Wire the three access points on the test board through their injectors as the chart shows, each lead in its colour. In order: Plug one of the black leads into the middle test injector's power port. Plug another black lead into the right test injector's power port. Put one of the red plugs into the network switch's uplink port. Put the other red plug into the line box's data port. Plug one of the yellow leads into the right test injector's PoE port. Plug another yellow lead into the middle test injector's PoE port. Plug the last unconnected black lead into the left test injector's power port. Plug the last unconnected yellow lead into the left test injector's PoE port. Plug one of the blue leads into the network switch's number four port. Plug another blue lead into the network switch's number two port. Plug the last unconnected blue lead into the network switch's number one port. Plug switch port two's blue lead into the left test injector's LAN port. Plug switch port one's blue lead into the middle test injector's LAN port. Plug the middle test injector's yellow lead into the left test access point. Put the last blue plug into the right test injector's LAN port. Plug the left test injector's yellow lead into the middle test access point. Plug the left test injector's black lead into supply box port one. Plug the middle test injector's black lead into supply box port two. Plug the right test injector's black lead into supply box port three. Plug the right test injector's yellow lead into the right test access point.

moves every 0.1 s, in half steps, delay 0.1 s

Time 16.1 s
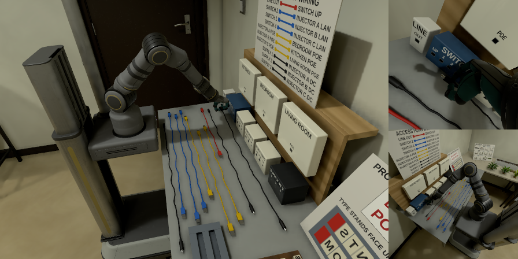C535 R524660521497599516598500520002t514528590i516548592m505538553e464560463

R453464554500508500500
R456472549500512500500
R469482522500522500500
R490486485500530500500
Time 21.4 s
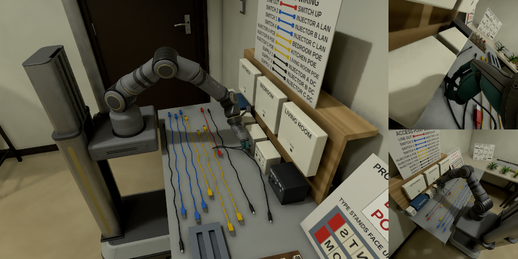C535 R544666450516599503516500401002t515528590i516548592m505538553e472570457

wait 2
R500500500t501511495i502489492m500500501
R500500500500502500500t503519490i504482486
R500500500500504500500t503523486i505479482
R501500503502506501500i505479483
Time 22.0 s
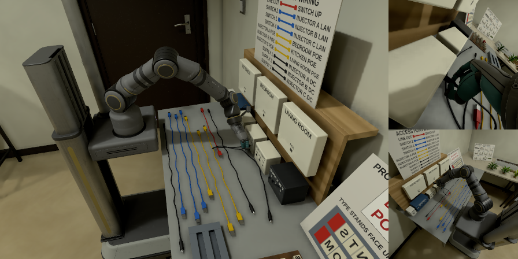C535 R544666450516599502515500401001t515529590i516547591m505538554e472570457

Rm500500499
hold
R503500499500502500500
R506500501500504500500
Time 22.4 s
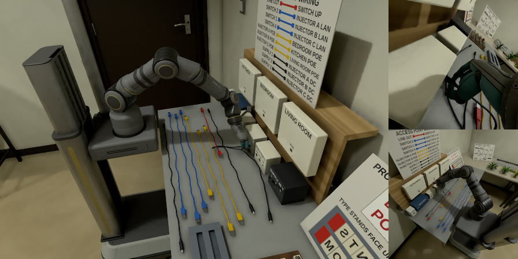C535 R544666450516599503513501401000t515530590i516547591m505538553e472571457

R508500502501506498500
R511498504
R511498504500504500500
hold
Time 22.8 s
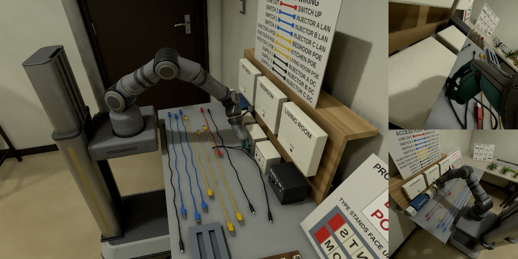C535 R544666450516599503510501401000t514530590i515547591m505538553e472571458

hold
hold
hold
hold
R511500504502502501500
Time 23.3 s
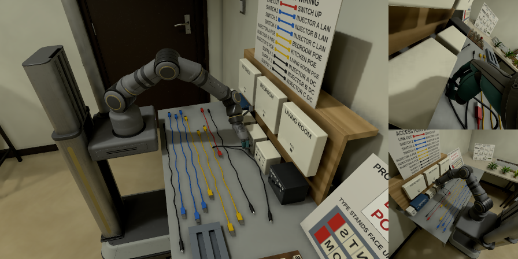C535 R545666450516599502509501400000t514530590i515547591m505538553e473572458

R513500505502504501500
R517500507503504499500
R517498507501504498500
R518498508501504498500
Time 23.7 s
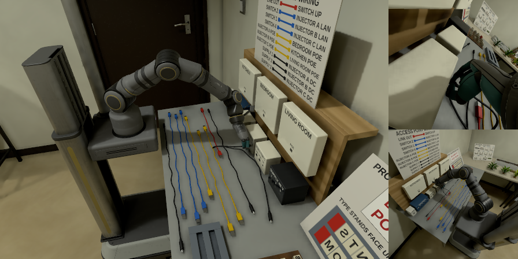C535 R545666450516599502507501400000t513530589i515547591m505538553e473573458

R520500509500506500500t506522485
R522500510502504501500
R522500510502502501500
hold
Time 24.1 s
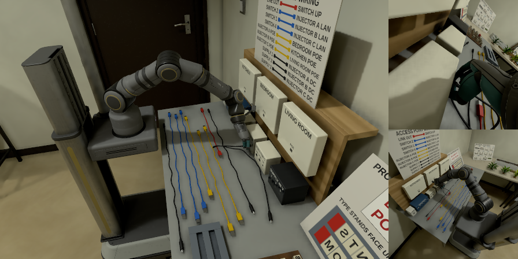C535 R546666451516599502503502400000t511531589i515548592m505538553e474574459

R513498510501500498500
hold
hold
hold
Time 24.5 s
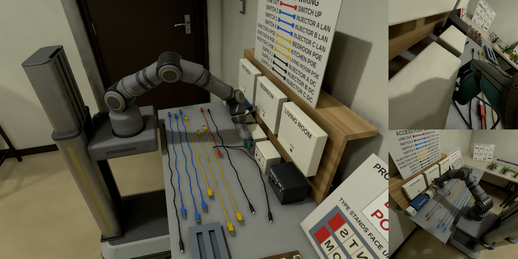C535 R547666451516599502502502400000t510531589i515548592m505538553e475575459

R509498508
R504498505
R501500503
R496500503
hold
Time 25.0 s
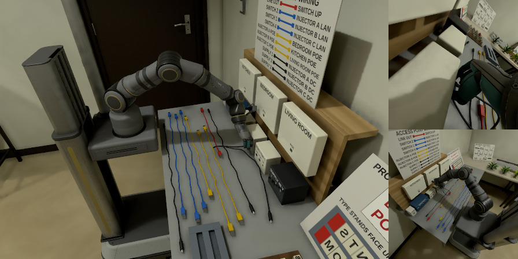C535 R547666451517599503502502400000t511531589i515548592m505538553e474574459

R499498502
hold
hold
R497500501
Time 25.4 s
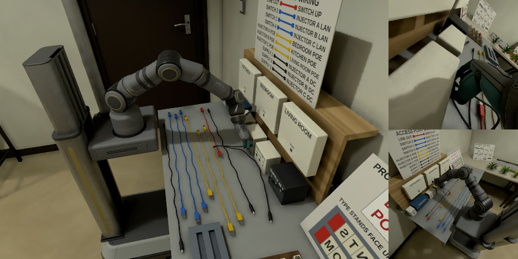C535 R546666451517599503502502400000t512530590i515547592m505538553e474574458

R496500500
hold
R497500498
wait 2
Rt502512493i503487492
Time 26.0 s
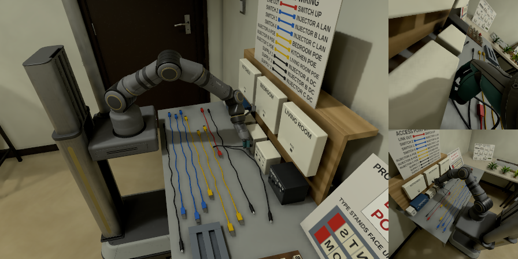C535 R546666451517599503503502400000t513530590i516547592m505538553e474573458

Rt499500500i500499500
Rt500499500i500501500
Rt500499500i500502500
Rt501499499i500502499
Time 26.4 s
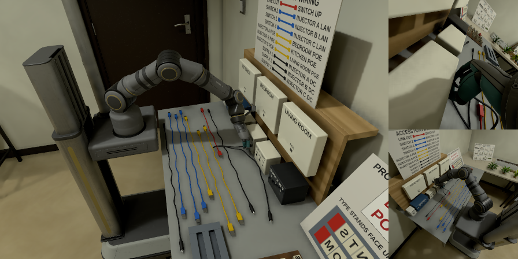C535 R546666451516599503503502400003t513528590i515549592m505538553e474573458

Rt500498499i500502499
Rt500497500i500503500
Rt500497500i500502500
Rt501499500m500499503
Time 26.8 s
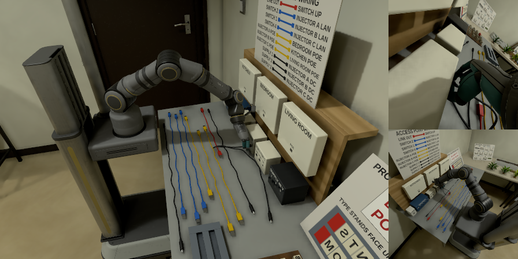C535 R546666451516599503502502400006t513526590i515552592m505538553e474573458

Rt501501501m500499506
Rm500499506
Rm500500505
Rm500500504
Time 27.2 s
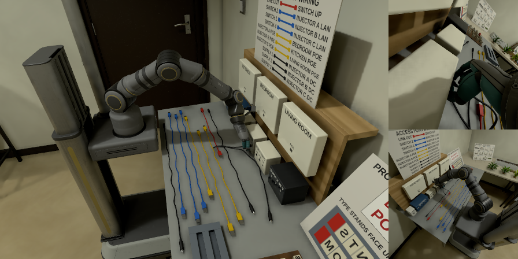C535 R546666451516599503502502400006t514526591i515552592m505536559e474573458

Rt501500500
hold
hold
R499500502
hold
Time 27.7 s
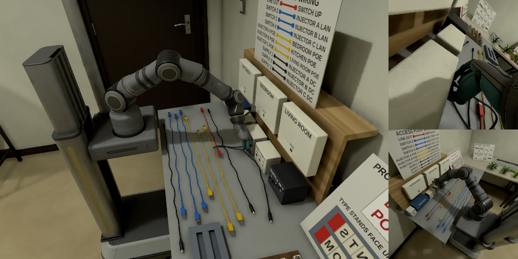C535 R546666451516599503502502400006t515526591i515552592m505536562e474573458

hold
R498498499
Rm500500501
hold
hold
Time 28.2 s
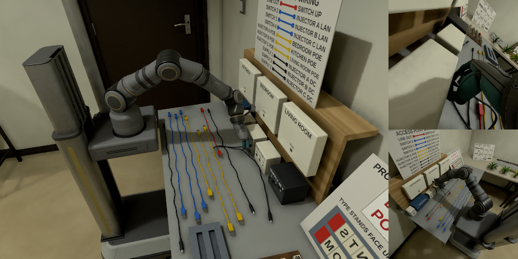C535 R545666451516599503502502400006t515526591i515552592m505536562e474573458

R498494499
R496488500
R488474498500498500500
R477458496500496500500
R463440493500490500500
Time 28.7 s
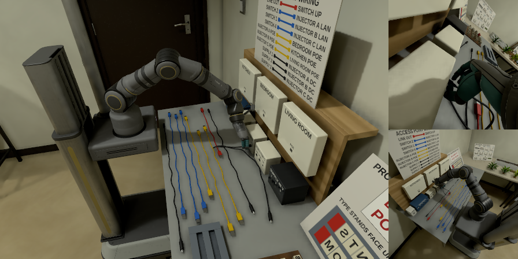C535 R544664451516599503503502400006t515526591i515552592m505536563e472571458

R449430497499482502500e437430490
R444430510499470502500
R445440533499460502500
R456460565500450500500
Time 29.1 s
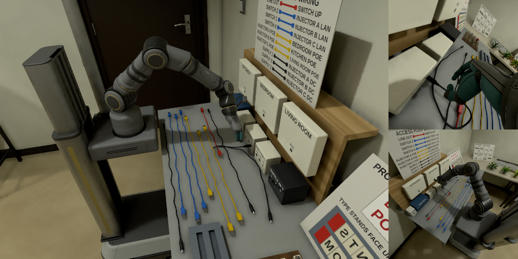C535 R536653451516599504513502401006t515526591i515552592m505536563e462560457

R469480595500444500500
R479492614499440502500
R480498624499440502500
R478500628500438500500e486488520
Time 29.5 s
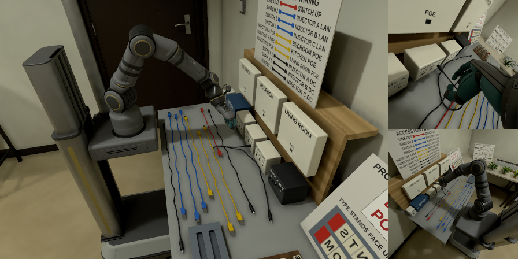C535 R530648466514599509545501411006t515526591i515552592m505536563e453551462

R476500629500436500500e488490516
R472500627500436500500
R470500627500438500500
R464500629502438501500
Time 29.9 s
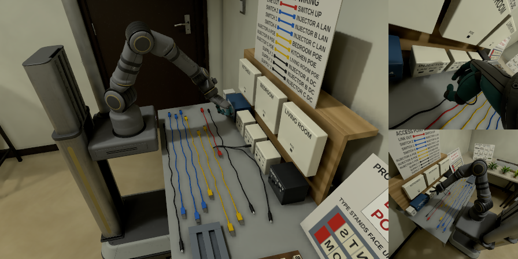C535 R526648489510599512576501435006t515526591i515552592m505536563e451549466

R461500627502438501500
R454500626500438500500
R452504622500438500500e510506515
R454514614500440500500e521512512
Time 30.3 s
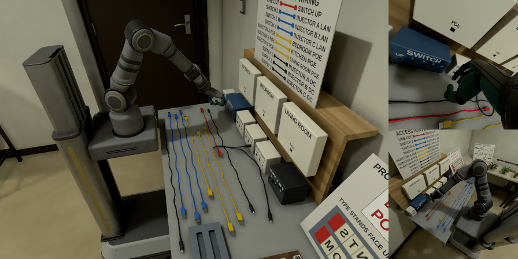C535 R519648513504599515595501469006t515526591i515552592m505536563e450549470

R460526599502444501500e533520511
R470536582502452501500e541526514
R480540564503460499500
R489534544501472498500
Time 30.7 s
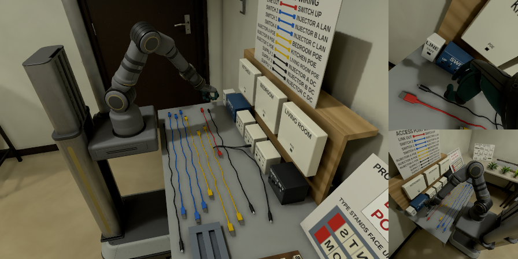C535 R511652532499599515600501505006t515526591i515552592m505536563e455552472

R494522527500482500500
R499510511
hold
hold
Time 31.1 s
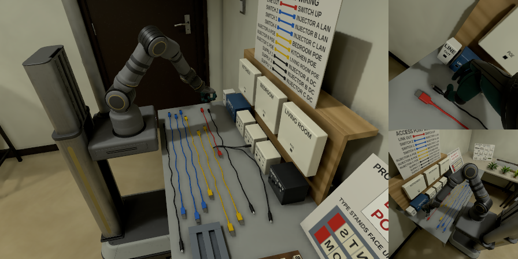C535 R509657539497599515598501518006t515526591i515552592m505536563e460556474

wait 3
R501498498
hold
hold
Rt499494501i499506500
Rt498489500i498511500
Rt497485501i498516500
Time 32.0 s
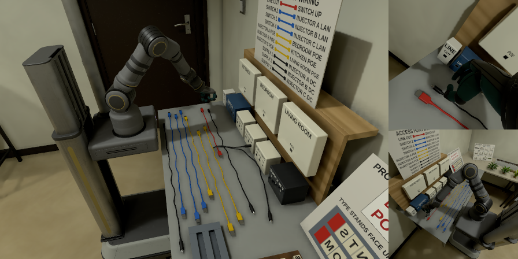C535 R509657538497599515598501518007t515525591i515554592m505536563e460556474

Rt499485505i498517506
Rt500484510i499518512
Rt500483512i500515512
Rt501487509
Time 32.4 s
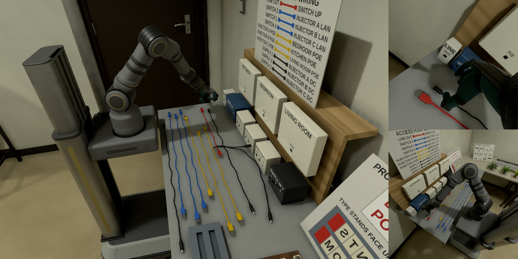C535 R509657538497599515598501518035t513507596i512575599m505536563e460556474

Ri501504502
Rt500497500i500502500
hold
hold
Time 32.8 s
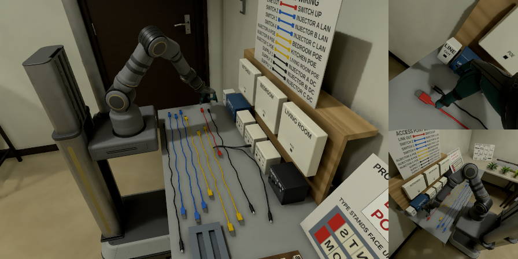C535 R509657538497599515598501518054t514495605i513585605m505536563e460556474

hold
R493500501499500502500
R481502501496500503500
R466504504490498506500
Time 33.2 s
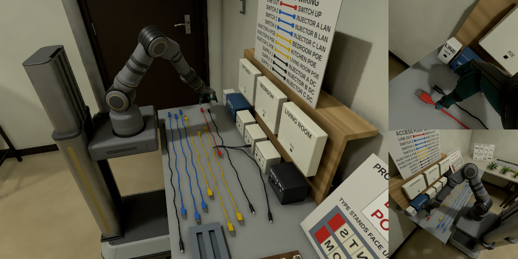C535 R509657539496599515598501518055t513493604i513586605m505536563e460556474

R453506506484498507500
R445506508482498511500
R443508507482500511500
R448514507485500510500
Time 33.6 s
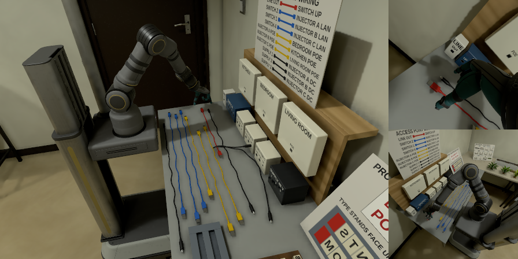C535 R500658540491599506598508519055t513493604i513586605m505536563e459555476

R458522506486500508500
R473534503
R487542499
R497540498
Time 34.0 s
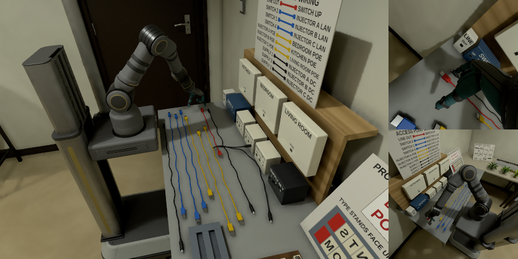C535 R493663540487599498597513518055t513493604i513586605m505536563e460556480

R497532498
R492520498
R486512497
R482500495
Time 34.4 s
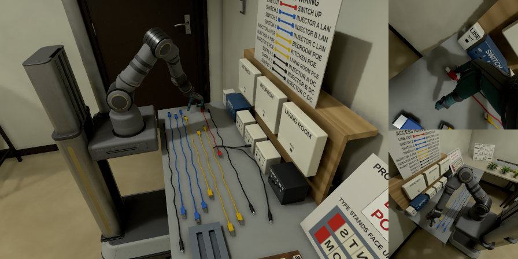C535 R491668540487599498597513518055t513493604i513586605m505536563e463559482

R484490496
R490474497
R497460496
R501446498e472474477
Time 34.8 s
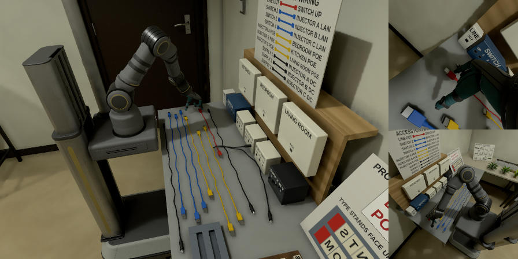C535 R489666540487599498597513518055t513493604i513586605m505536563e461558482

R503438499
R503446499
R501460498
R501480498
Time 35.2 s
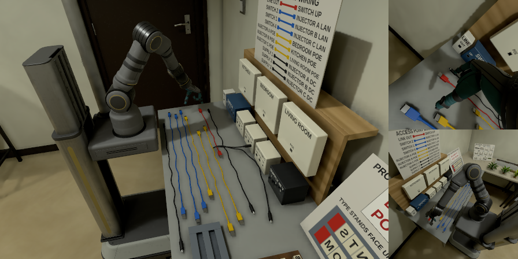C535 R489656540487599498597513518055t513493604i513586605m505536563e455553478

hold
hold
hold
R503498499t500505499i500495500
R505498498t500509495i500489492
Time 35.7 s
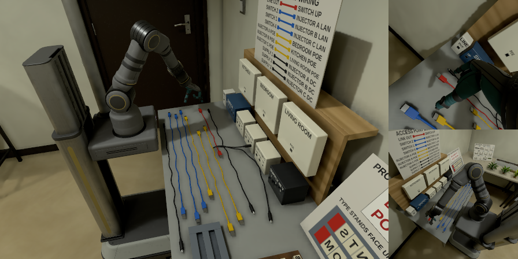C535 R489654540487599498597513518055t513494604i513586605m505536563e453551477

R513500498503500499500t500513488i500488489
R523502497505500496500t500512487i500490487
R530504496507500495500t500511490i500491492
R534504496509500496500t501510495i501490496
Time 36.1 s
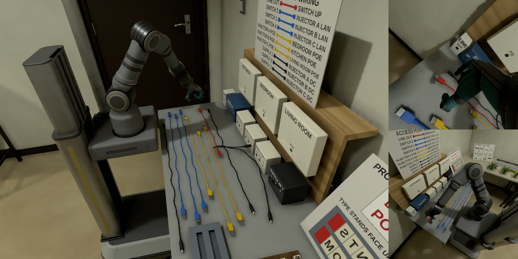C535 R492654539488599500598512518032t513509593i513570594m505536563e454552477

R537504496509502496500t501510498i501490499
R540504495510502494500t501511500i501489500
R539504497510500494500t500504499i501495498m500500499
R539504497510500494500t499496500i500499500m500501500
